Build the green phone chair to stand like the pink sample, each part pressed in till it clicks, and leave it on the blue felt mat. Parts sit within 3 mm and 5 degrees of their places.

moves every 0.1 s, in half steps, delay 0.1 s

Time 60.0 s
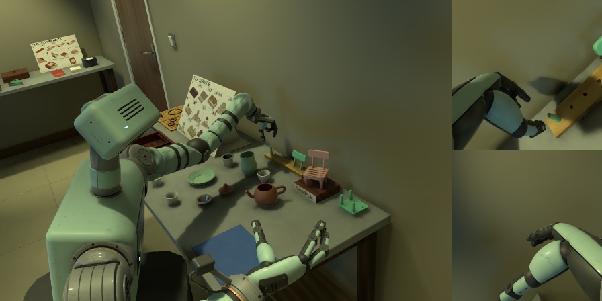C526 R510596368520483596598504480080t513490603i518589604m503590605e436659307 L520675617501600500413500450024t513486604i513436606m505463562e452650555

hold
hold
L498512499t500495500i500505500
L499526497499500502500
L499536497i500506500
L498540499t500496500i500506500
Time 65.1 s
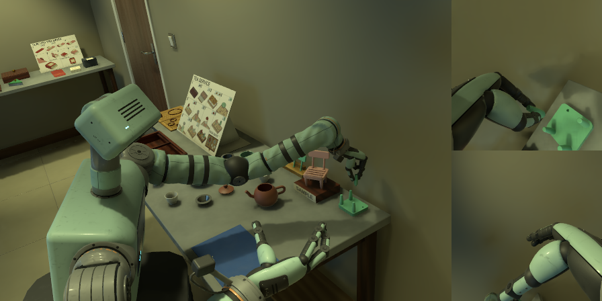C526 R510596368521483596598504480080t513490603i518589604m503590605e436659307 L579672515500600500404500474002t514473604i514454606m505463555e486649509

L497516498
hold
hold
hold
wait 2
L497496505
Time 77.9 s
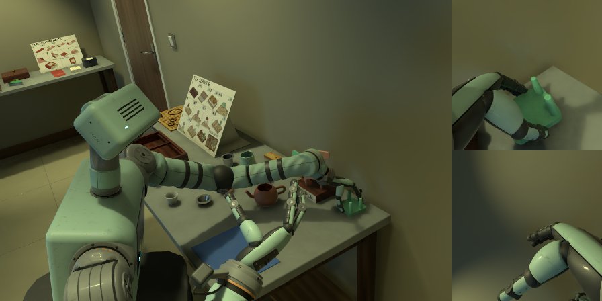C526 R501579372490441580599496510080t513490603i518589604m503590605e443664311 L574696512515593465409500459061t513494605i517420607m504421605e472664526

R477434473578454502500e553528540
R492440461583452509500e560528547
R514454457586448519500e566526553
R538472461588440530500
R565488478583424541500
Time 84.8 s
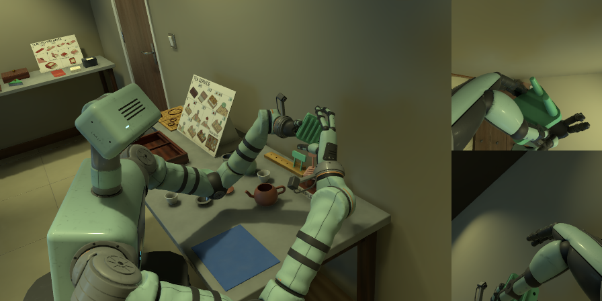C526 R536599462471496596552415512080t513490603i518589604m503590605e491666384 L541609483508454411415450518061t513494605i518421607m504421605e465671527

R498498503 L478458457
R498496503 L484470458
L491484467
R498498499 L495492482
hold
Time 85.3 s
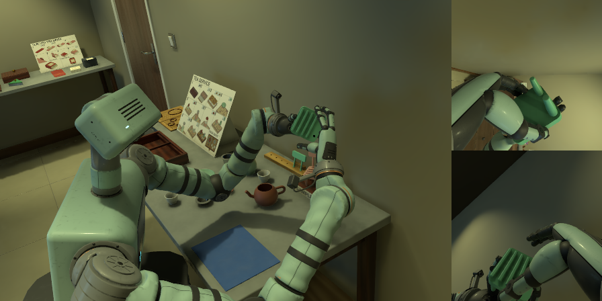C526 R536599463471496596552415512080t513490603i518589604m503590605e491666385 L537601473508449414415451521061t513494605i518421607m504421605e468671524

hold
hold
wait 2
L499498494
hold
L498496496
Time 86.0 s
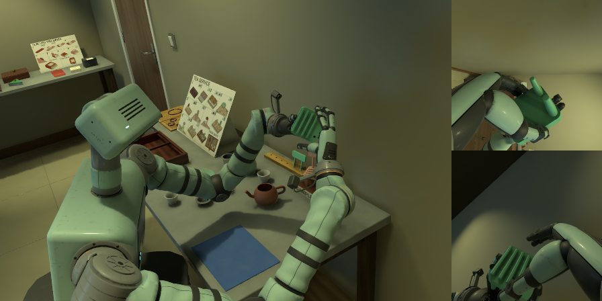C526 R536600463471496596552415512080t513490603i518589604m503590605e491666385 L537601472508449414415451521061t513494605i518421607m504421605e468670523

hold
hold
R499498516496498502500t500502501i500498501m500497500
R499500531493498503500t500505501i500495501m500495500
R500502529496498502500m500495500 Lt499480498i500507501
R498502521t500506500i500494500m500495500
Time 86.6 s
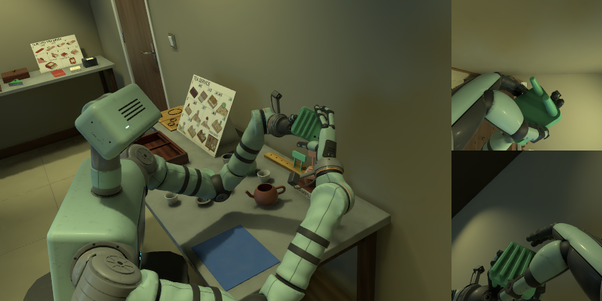C526 R536600467470498595553416514080t513492604i518587605m503587605e492664387 L537601472508449414415451521061t513494605i518421607m504421605e468670523

R498500511t500506500i500495500m500495500
Rt500506500i500495500m500495500
Rt500506500i500495500m500495500
Rt500506500i500499500m500495500
Rt500503500i500499500m500499500
Rt500510501i500494501m500498500
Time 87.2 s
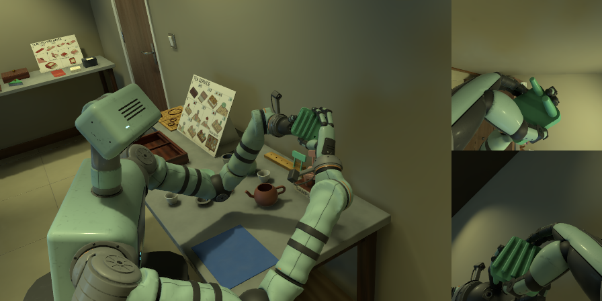C526 R536601470469498595553417515067t513500604i518580605m504580605e491664389 L537601472508449414415451521061t511494605i518420607m504421605e468670523

Rt500518500i500488501m500495500
Rt501523500i500485501m500492500 Lt502480498
hold
Rt501523499i499485500m500492500
hold
R498496496i499484500
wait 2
Lt501485499i500506501m500510500
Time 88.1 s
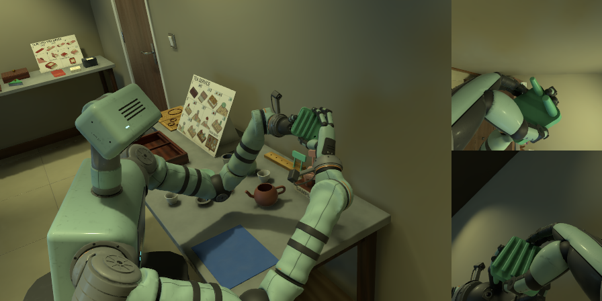C526 R537601470469498595553417515064t513502605i517578605m503579605e492664389 L537601472508449414415451521063t512495605i518419606m504420605e468670523

Lt500495500i500502500m500503500
Lt500501500i500499500m500499500
Lt500501500i500499500m500499500
Lt500502500i500498500m500498500
Lt500502500i500498500m500498500
R497496498 Lt500507500i500497499m500495500
Lt500514499i500496499m500492500
Li500495499
Li500495499m500496500
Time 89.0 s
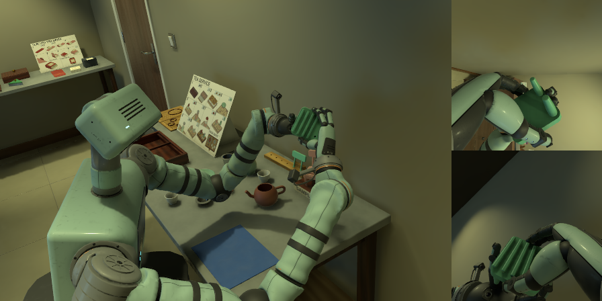C526 R537601469470498595553417515064t513502605i517578605m503579605e492664389 L537601472508449414415451521079t512506604i518416606m503412605e468670523

Li500496499m500499500
Lt501501500
hold
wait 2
L498498506
R496496495 L499500516
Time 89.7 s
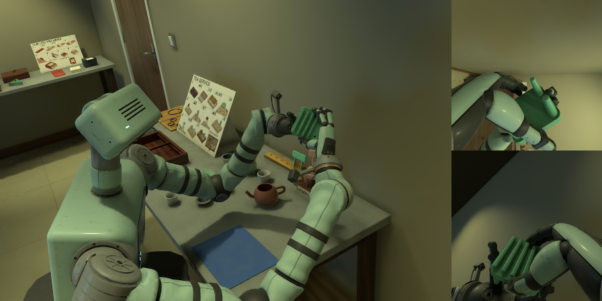C526 R537601469470498595553417515064t513502605i517578605m503579605e492664389 L537601472508449414415451521081t513511603i518412605m503410605e468670523

R493496486 L501506532
R491498474 L502508544e491504511
R478514471 L502510554e489502512
R466530472497500501500 L505514558502500501500
R467532481486502503500 L504518555509500501500
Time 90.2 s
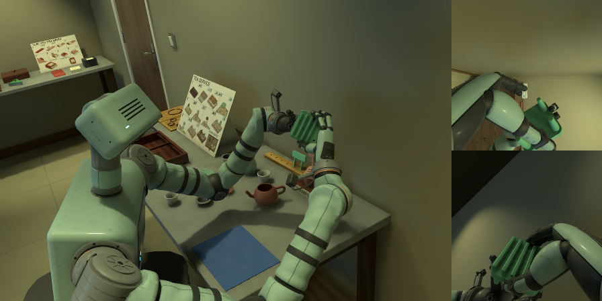C526 R534602465470498595553417515064t513502605i517578605m503579605e490667385 L538603483508449414416451521081t513511603i518412605m503410605e466671527

R474526492473502504500 L502524554520500499500
R472532496465502506500 L504532563529500500500
R466540497465502506500e516462415 L506540571535500502500e488472543
R460550499465502506500e512460421 L505542575536498500500
R456558502464502507500 L505540575537498498500
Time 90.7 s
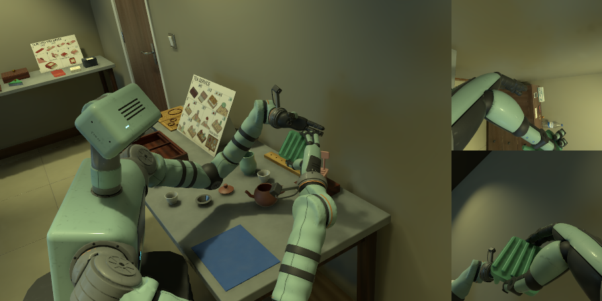C526 R526613463472520594557425533064t513502605i517578605m503579605e492664365 L539613500508468406416447511081t513511603i518412605m503410605e461666538

R453562502464502507500 L505540575539500499500
R452562504465502506500 L505542575538500501500
R452562504465502506500 L503542574536498500500
R452562504464502507500 L503542574537498498500
R455562503464504507500 L506540574538498501500e507468512
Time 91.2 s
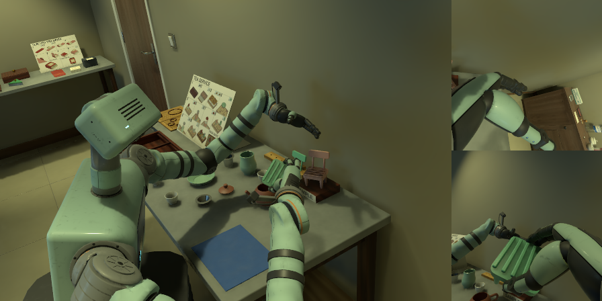C526 R514633464472548583563443554064t513502605i517578605m503579605e493654350 L541627522509502400416447492081t513511603i518412605m503410605e458656548

R455562503465504506500 L506540574538498501500
R453562505465502506500 L506542571539498499500
R453562505464502507500 L506542571539498499500
R453562505464502507500 L505540573536498500500
R455560503464502507500 L506540571536498500500
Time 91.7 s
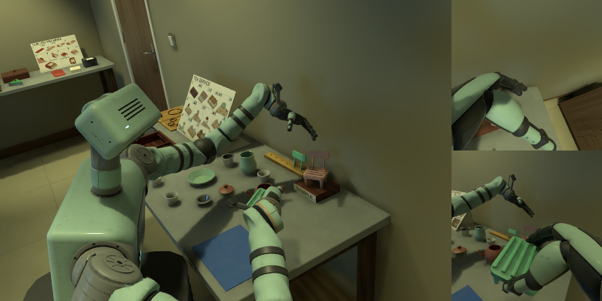C526 R502652465471572564568468566064t513502605i517578605m503579605e494652351 L543641544509536407416453473081t513511603i518412605m503410605e458648551

R462550503464502507500 L507542569539498499500
R471542504465502506500 L505542568539498499500
R472542503469502503500 L505542568539498499500
R472546503476502503500 L506540567539498499500
R474552502486502503500 L505532554539498499500
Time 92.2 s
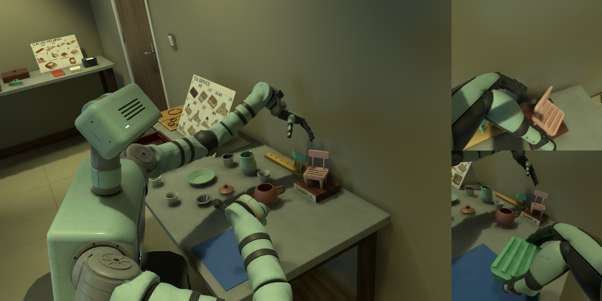C526 R492668466468587538571495571064t513502605i517578605m503579605e498647360 L545655565510565425416465459081t513511603i518412605m503410605e461642552

R478554500 L503526538539498499500
R485546497 L503524535532498499500
R492532497 L502530540523498498500
R500516500 L507540543513498499500m499492498
L512546544506498502500m498486496
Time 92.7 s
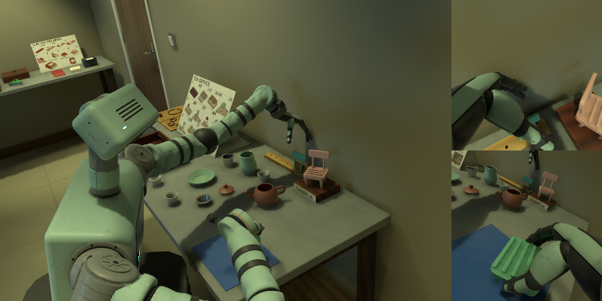C526 R487681465468588534571499570064t513502605i517578605m503579605e496655362 L545663578511585448416480450081t513511603i518412605m505421608e461640552

L513544535m498478494
L513538523499500504500i500497499m496473494
L511514512499500502500t500496501i500498499m495474493 B500500500
R513506513 L514514512t500492501i499504499m494472492
Li499505499m493469490
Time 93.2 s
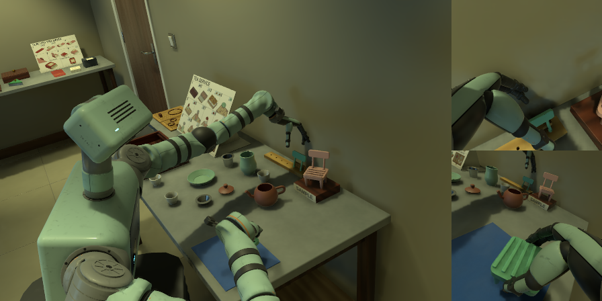C526 R486681464468588534571499570064t513502605i517578605m503579605e495655362 L544669583514588455416486448073t513510603i518415605m507434608e461641551

L513512513i499505498m493464490
R507502504 Li500501500m492462491
L511512509499500502500m492461491
L509512511i501497501m491460491
Lm491463490
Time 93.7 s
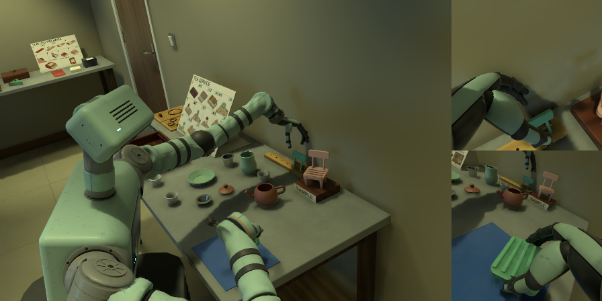C526 R486682464468588534571499570064t513502605i517578605m503579605e496655362 L544669582516589457416490447062t513502604i518420605m505435605e458644552

L507508507499500502500
Lm490464490
hold
Lt500498500i500501500m495483496
L507502514t500492500i500506500m500502499
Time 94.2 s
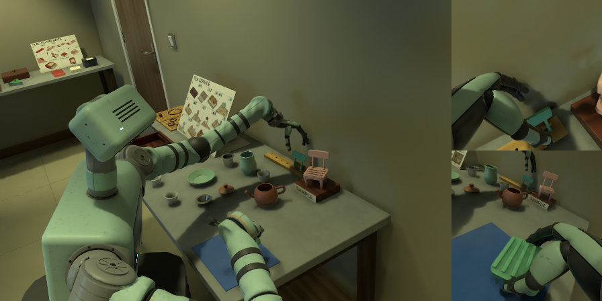C526 R487682465468588534571499570064t513502605i517578605m503579605e496655362 L544670581518590461415493447068t513502604i518419605m502425606e454649554

L499502512t500487500i500512500m501511500
L494504508494500498500t499487500i500511500m501512500
L490500501497500491500t499488500i500511500m500511500
L482492495500500486500t500489500i500511500m500505500
L478490490501500484500t500499500i500501500m500501500
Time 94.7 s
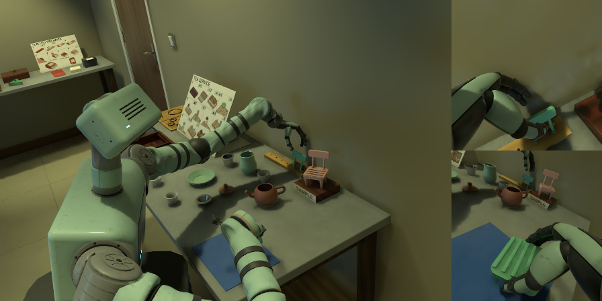C526 R488683466467588533571500570064t513502605i517578605m503579605e496655362 L543672583520589459415495447042t513489604i518431606m503437605e451651555

L484494492502502487500t501494499i499504499m500503499
Lt500499500i500504500m500502500
Lt500496500
Lt500501500i500501500
Li500501500
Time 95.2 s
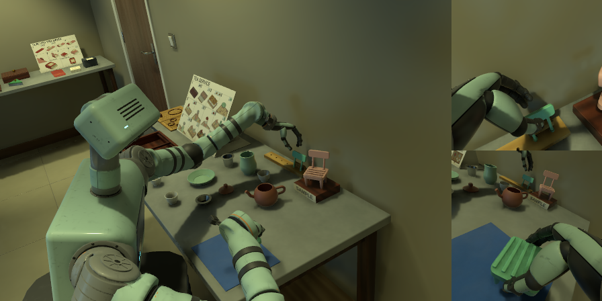C526 R487682466467588533571500570064t513502605i517578605m503579605e496655361 L541671582528587460415503448029t513482604i518439605m503441605e445655556

R498504499 Lt500498500i500503500m500501500
R497516501502500501500 Lt501489499i500508499m500503499
R497520501 Lt501482496i499512497m500506498
R497518501 Lt499500500i500499500m500499500
R498514499 Lt499506501
